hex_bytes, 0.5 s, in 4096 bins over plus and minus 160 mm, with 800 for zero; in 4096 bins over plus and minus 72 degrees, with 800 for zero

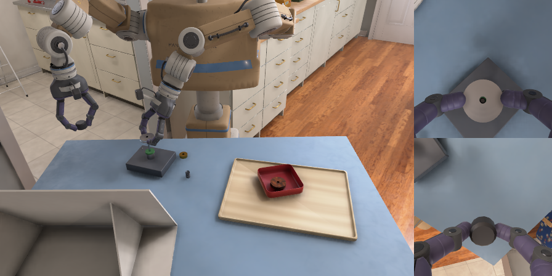R -382 458 768, 0 100 0, -84 0 -55, 22, tips 0 -20 145, 0 19 146. L -204 515 758, -50 83 -25, -46 0 89, 34, tips 0 26 130, 0 -25 131. Base. Camera 609, -3 56 83, 100 5 0

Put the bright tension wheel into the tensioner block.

800800800800800800F168008008008008008006FD7FA977800800800D95800800800800800800800800800
